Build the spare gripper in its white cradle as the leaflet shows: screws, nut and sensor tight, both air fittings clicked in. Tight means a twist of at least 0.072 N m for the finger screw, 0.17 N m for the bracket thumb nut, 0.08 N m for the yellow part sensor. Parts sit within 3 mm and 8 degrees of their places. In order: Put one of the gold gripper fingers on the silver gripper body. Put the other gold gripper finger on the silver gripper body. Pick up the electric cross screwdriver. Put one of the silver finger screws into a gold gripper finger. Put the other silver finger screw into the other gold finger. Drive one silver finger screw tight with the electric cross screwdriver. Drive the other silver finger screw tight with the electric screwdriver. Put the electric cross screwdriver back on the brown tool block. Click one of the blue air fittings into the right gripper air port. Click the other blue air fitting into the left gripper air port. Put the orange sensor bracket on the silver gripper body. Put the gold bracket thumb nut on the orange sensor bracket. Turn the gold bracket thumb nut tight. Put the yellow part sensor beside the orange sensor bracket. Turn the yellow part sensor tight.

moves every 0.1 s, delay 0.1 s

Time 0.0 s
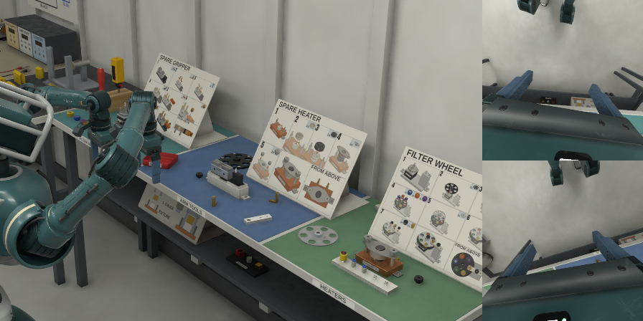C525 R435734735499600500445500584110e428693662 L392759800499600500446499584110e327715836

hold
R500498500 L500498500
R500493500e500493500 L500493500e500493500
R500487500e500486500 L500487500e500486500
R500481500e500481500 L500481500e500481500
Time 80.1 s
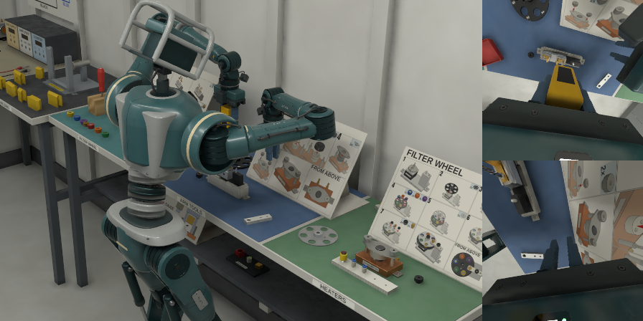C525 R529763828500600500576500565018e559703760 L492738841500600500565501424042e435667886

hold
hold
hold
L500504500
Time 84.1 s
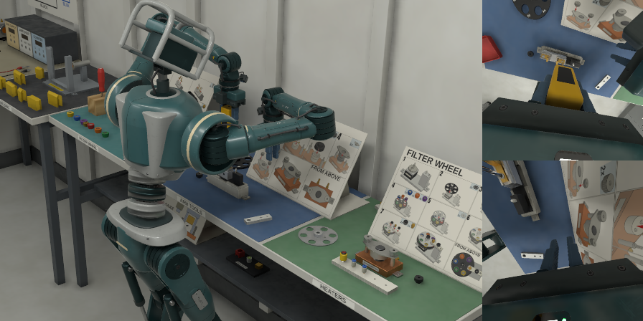C525 R529763828500600500576500565018e559703760 L492739841499600500568500427042e435667886

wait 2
L500499500
L500498500
L500495500
L500492500
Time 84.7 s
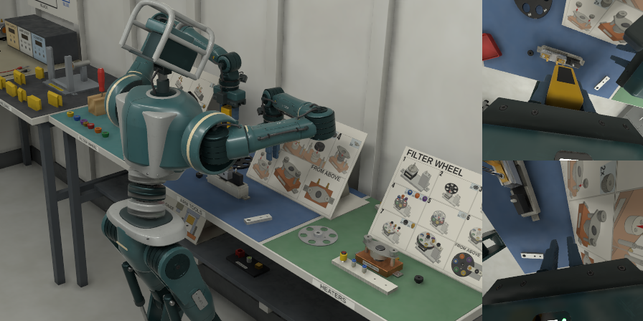C525 R529763828500600500576500565018e559703760 L492738841499600500569500428042e434666886

L500489500
L499485500
L499481500
L499480501
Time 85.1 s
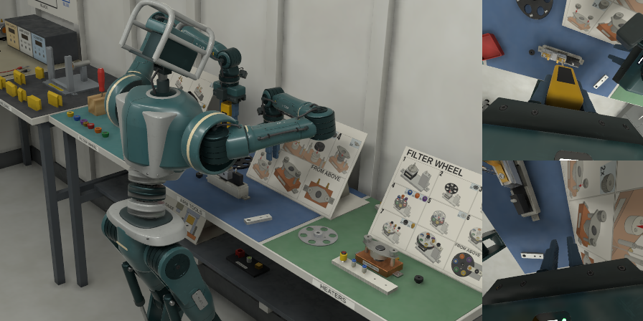C525 R529763828500600500576500565018e559703760 L492732841499600500569500428042e433665886

L495482505500501500500
L491486510500502499500
L486491517500503499500e478502507
L483497521500503500500e475505510
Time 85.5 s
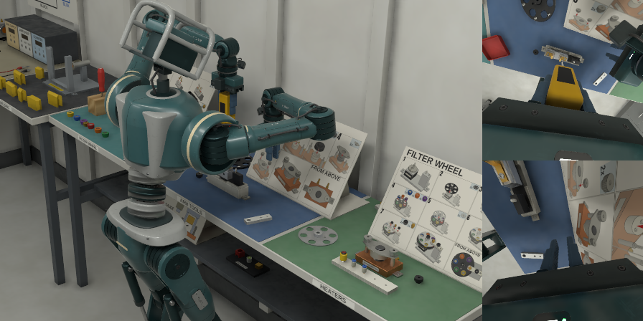C525 R529763828500600500576500565018e559703760 L489726844500600500568500427042e426665887

L483503521500503500500
L486507518
L490512512501502500500
L494515507
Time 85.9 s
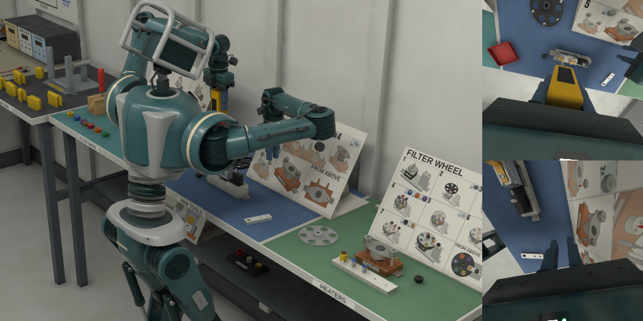C525 R529763828500600500576500565018e559703760 L482729853501600500565500424042e417669892

L498514503
L500510501
L500505500
hold
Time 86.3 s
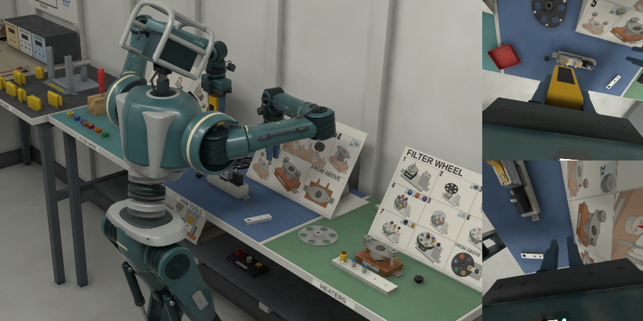C525 R529763828500600500576500565018e559703760 L481734854501600501564500423042e417671893

hold
hold
L500501500
L500503500499500501500
L499504499
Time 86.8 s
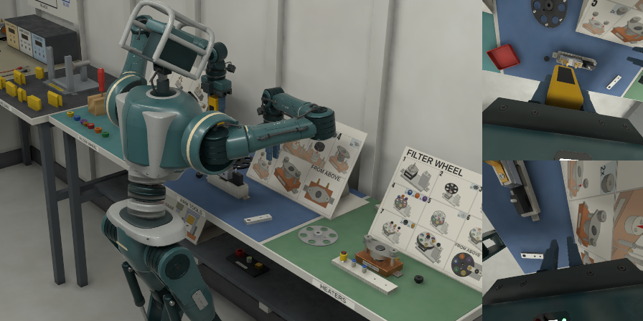C525 R529763828500600500576500565018e559703760 L481735854500600501564500423042e418671894

L500503499
hold
hold
hold
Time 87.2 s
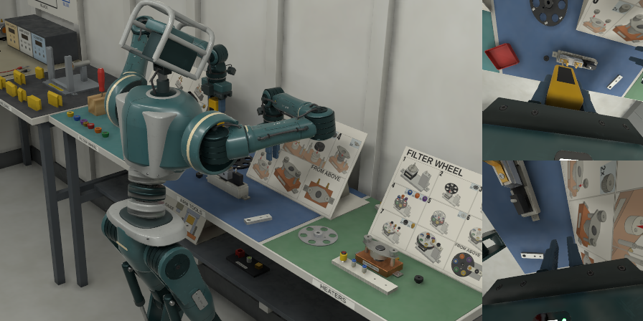C525 R529763828500600500576500565018e559703760 L481736854500600500564500423042e418672894

L499499500
L499500500
L499501500
L500502501
L500502501501500500500
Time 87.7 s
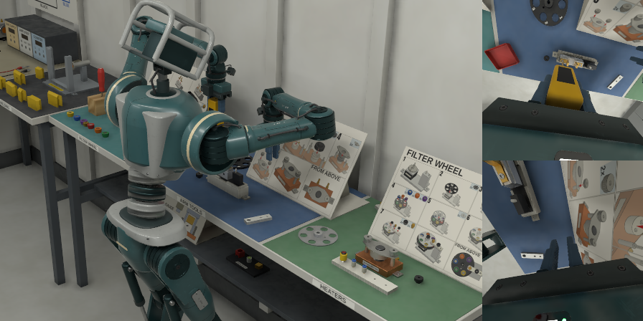C525 R529763828500600500576500565018e559703760 L481737854500600500564500423042e418672894

L500503500
L500504499
L499504500
L499505501500500500500
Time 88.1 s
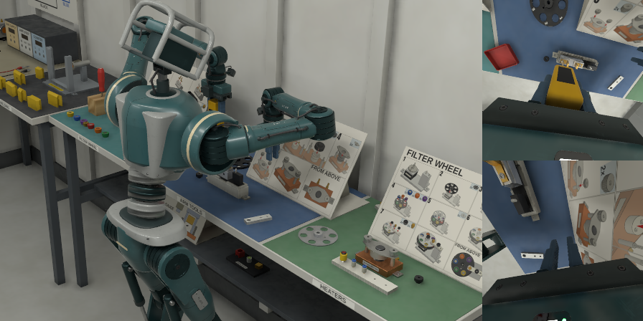C525 R529763828500600500576500565018e559703760 L481738854500600501564500423042e418672894

L500506501
hold
hold
hold
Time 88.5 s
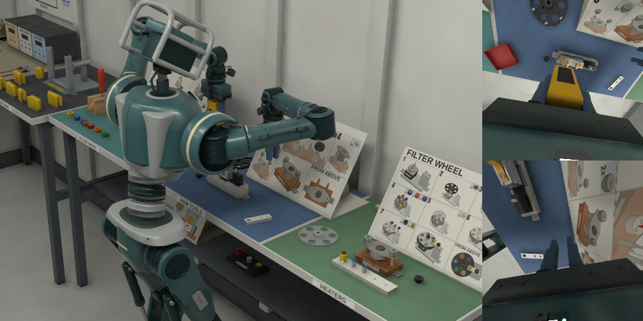C525 R529763828500600500576500565018e559703760 L481738854500600500564500423042e418672894

hold
hold
hold
hold
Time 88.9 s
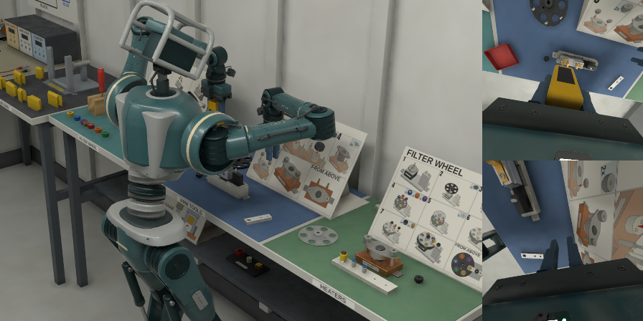C525 R529763828500600500576500565018e559703760 L481738854500600500564500423042e418672894

hold
hold
hold
hold
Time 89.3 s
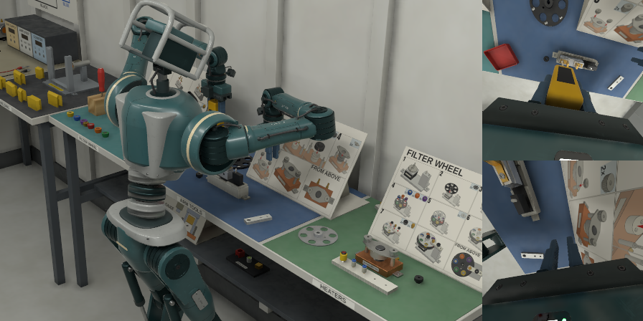C525 R529763828500600500576500565018e559703760 L481738854500600500564500423042e418672894

hold
hold
hold
hold
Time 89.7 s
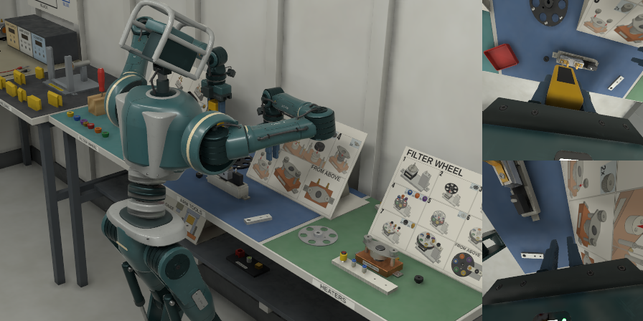C525 R529763828500600500576500565018e559703760 L481738854500600500564500423042e418672894

hold
hold
hold
hold
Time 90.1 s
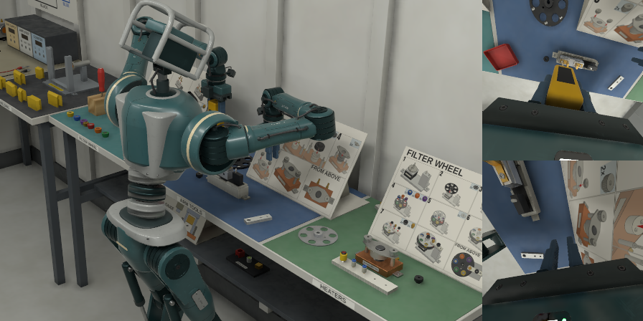C525 R529763828500600500576500565018e559703760 L481738854500600500564500423042e418672894

L499504500
hold
hold
L500504501
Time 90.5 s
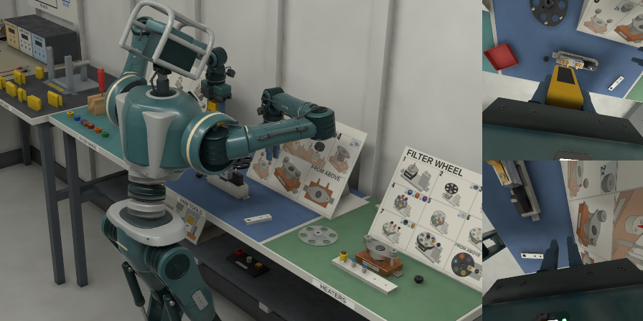C525 R529763828500600500576500565018e559703760 L481738854500600500564500423042e418672894

hold
hold
L500504500
hold
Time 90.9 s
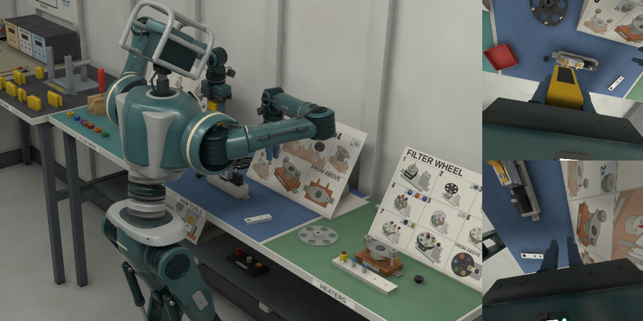C525 R529763828500600500576500565018e559703760 L481738854500600500564500423042e418673894

hold
hold
L499504501
hold
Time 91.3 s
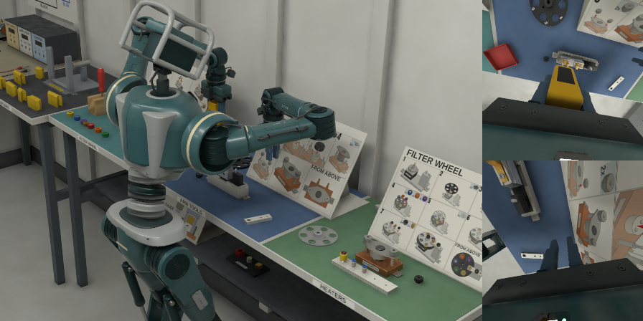C525 R529763828500600500576500565018e559703760 L481739854500600500565500424042e418673894

hold
L500504500
hold
hold
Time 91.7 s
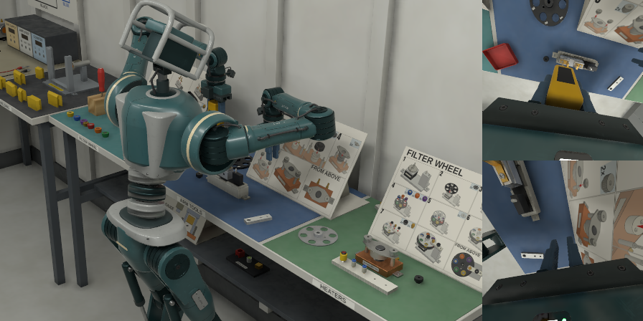C525 R529763828500600500576500565018e559703760 L481739854500600500566500424042e418673894

hold
hold
hold
hold
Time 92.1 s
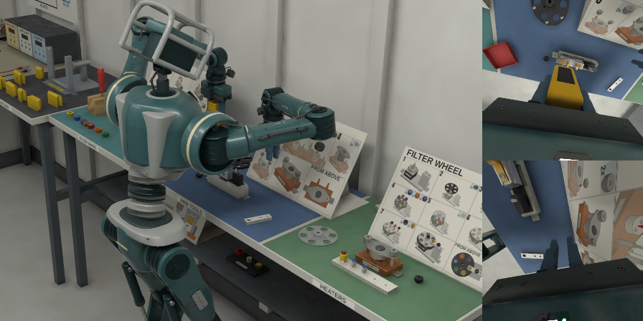C525 R529763828500600500576500565018e559703760 L481739854500600500566500425042e419672894

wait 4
L500503500
L500502500
L500501500
L499501500500500500500
L499501500500499500500
L500501500500498500500
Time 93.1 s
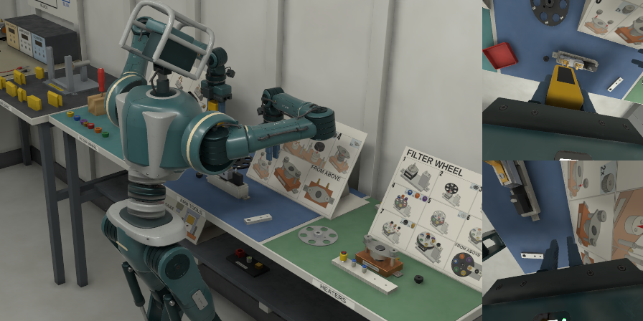C525 R529763828500600500576500565018e559703760 L481739854500600500567500425042e418672894

L500501500500497500500
L500501500500497500500
hold
hold
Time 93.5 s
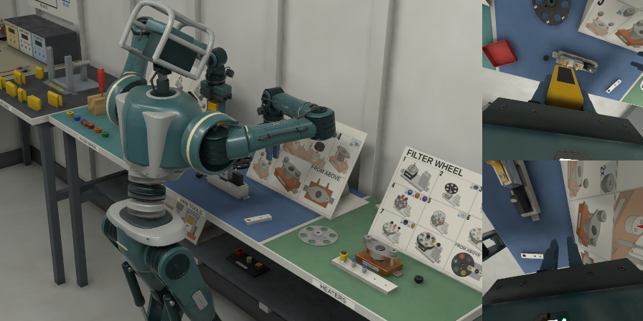C525 R529763828500600500576500565018e559703760 L481739854500600500569500427042e418672894

R505500490501504498508 L500500501
R510500477503508497500 L500498501
R516500464505512496500 L500496500
R520500455506516495500 L500493499e499494496
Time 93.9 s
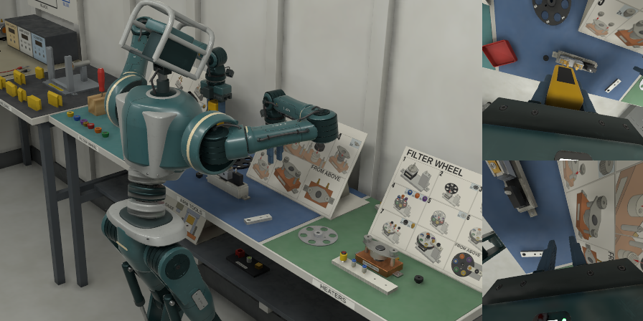C525 R533763819504600504583494556026e561703748 L481738854500600500569500427042e418672894

R521500451507517495500e499500438 L500489499
R521500450507517495500e493502436 L500485499
R521500450507517495500e487506434 L500481500
R522500450507517495500 L500479500
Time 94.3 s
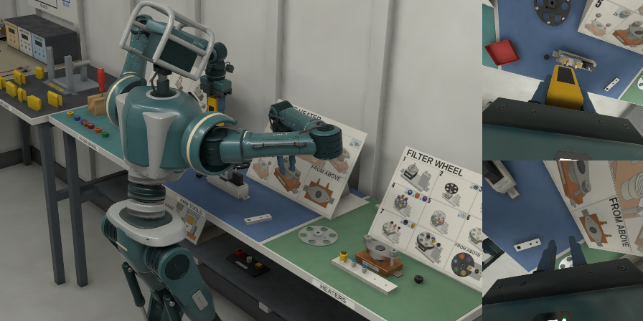C525 R542763797514598513593482531026e559704719 L481732854500600500569500427042e417670893

R522500451508517496500 L500477500
R521500450509517497500 L500475500
R521500450509517497500 L499474499
R522501450509517497500 L499474499
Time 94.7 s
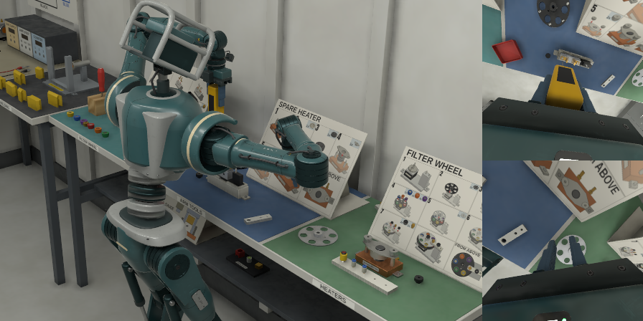C525 R552763775524595521597475503026e542711689 L481722854500600500569500428042e415667891

R522505451510516497500 L500479500
R521509452510516497500e434518457 L500486500
R520512453510515498500 L500493500
R521514452511515499500
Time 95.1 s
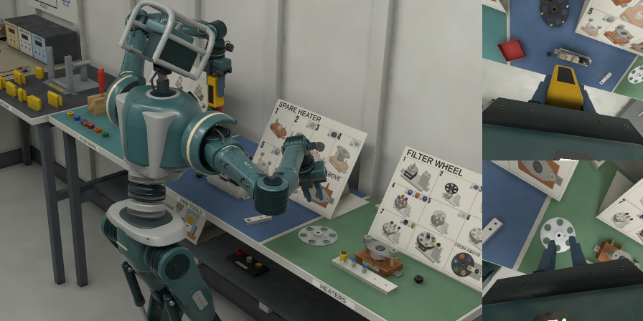C525 R561766754533590529593473476026e514719669 L481715854500600500569500428042e415665890

R520515452511515499500
R520516453511514499500e450511491
R520516453511514499500e458512496 L500499500
R520515453512514499500e465511499
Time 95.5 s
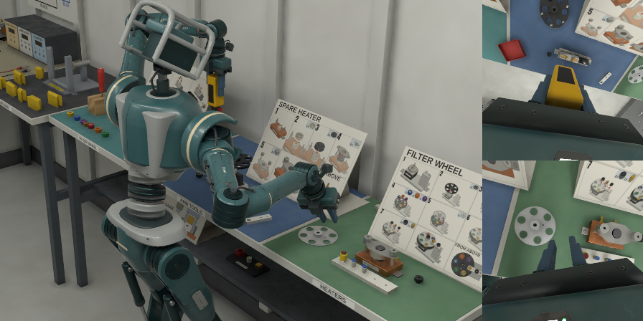C525 R571773733542584536585478452026e491723664 L481715854500600500569500428042e415665890

R520515453513513500500e473512501
R520515453513513500500e481514503
R520515453513513500500e487517504
R520515454513512501500e494520505
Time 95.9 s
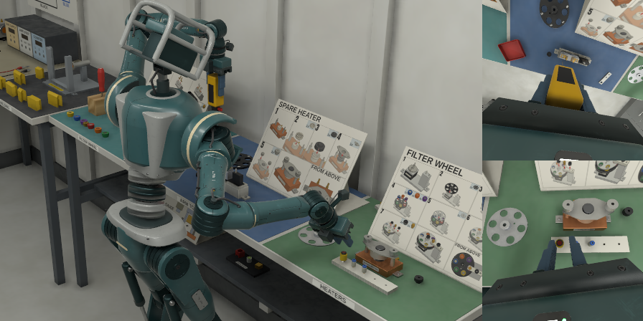C525 R581781709550575543571492430026e482730665 L481715854500600500569500428042e415665890

R516512463511510501500
R511509474508507500500
R506504486
hold
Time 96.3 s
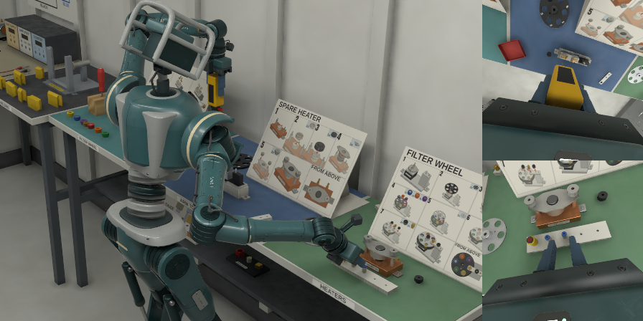C525 R585784700554571546566500424026e482735666 L481715854500600500569500428042e415665890

R500500500
hold
hold
R501502501
R503504503
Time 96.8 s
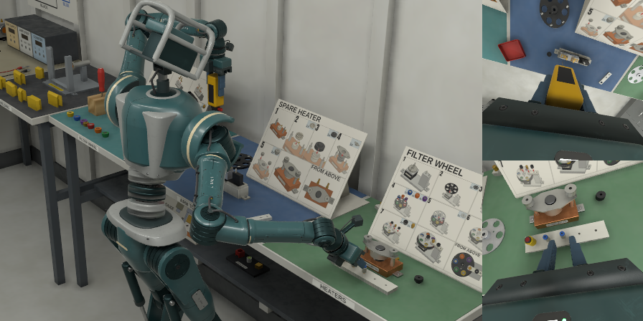C525 R585784700554571546566499424026e482735666 L481715854500600500569500428042e415665890

R505507505
R506510506
R507511506
R508510507
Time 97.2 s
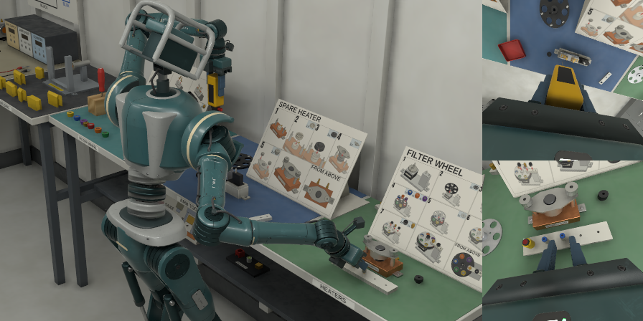C525 R588788703554571546566500424026e485736667 L481715854500600500569500428042e415665889

R507509506
R506508505e507503501
R505505503500501500500e505503501
R503503502e503503501
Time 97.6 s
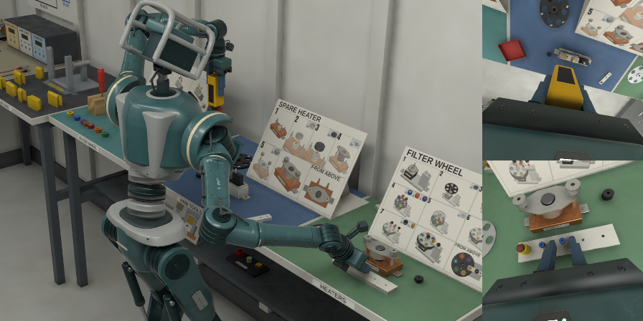C525 R590792705554571546565499424026e489737667 L481715854500600500569500428042e415665890

R501502501
hold
hold
R500500500500500500474
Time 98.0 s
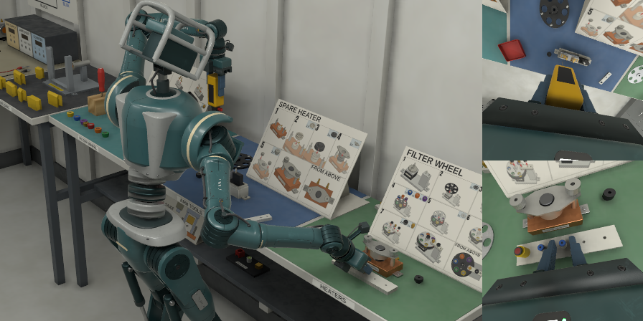C525 R591792705554571546565500424026e489738667 L481715854500600500569500428042e415665889

hold
hold
hold
hold
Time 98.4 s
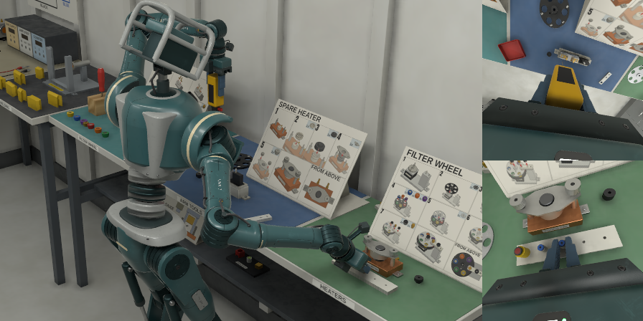C525 R591792705554571546565500424012e489738667 L481715854500600500569500428042e415665889

hold
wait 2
R499498500 L496500510
R499495500 L491500522500501500500
R500490500 L486501536e476514510
